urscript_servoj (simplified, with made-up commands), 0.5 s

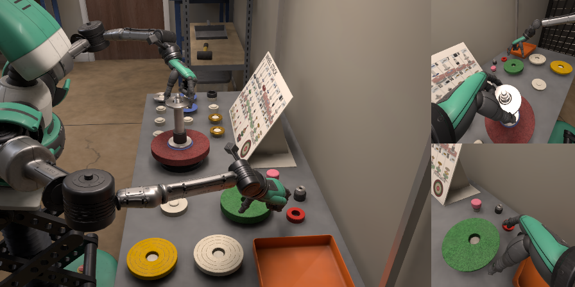R joints 106 56 -101 72 114 -45 2, 671 -286 862, -7 34 -94, 98 20 0, 96, tips 15 -12 123, 24 105 124, 6 106 125, -10 40 66, -21 39 60. L joints 119 59 -93 106 120 -55 15, 503 86 1007, -29 -38 -88, -79 61 0, 51, tips 15 -1 126, 16 -90 126, 7 -45 63, -10 -43 56, -22 -42 51. Torso joints 167. Base. Camera 371 -1066 1574, 18 83 -53, 98 -21 0
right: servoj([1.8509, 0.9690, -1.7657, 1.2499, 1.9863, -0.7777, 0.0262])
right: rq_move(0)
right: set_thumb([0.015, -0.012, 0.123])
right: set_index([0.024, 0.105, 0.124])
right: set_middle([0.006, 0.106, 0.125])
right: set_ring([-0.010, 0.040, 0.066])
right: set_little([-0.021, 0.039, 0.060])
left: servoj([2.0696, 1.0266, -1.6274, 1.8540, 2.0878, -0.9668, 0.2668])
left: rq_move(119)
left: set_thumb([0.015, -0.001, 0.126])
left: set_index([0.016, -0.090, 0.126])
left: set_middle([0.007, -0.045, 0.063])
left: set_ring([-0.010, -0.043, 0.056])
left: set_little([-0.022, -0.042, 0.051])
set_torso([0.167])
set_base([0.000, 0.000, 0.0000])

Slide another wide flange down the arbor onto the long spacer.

right: set_thumb([0.016, -0.013, 0.123])
right: set_index([0.024, 0.106, 0.125])
right: set_middle([0.005, 0.106, 0.125])
right: set_ring([-0.010, 0.041, 0.066])
left: servoj([2.0470, 1.0263, -1.6331, 1.8563, 2.0754, -0.9485, 0.2579])
left: rq_move(159)
left: set_thumb([0.016, -0.019, 0.128])
left: set_index([0.017, -0.070, 0.126])
left: set_ring([-0.010, -0.043, 0.055])
set_base([0.000, 0.000, -0.0002])
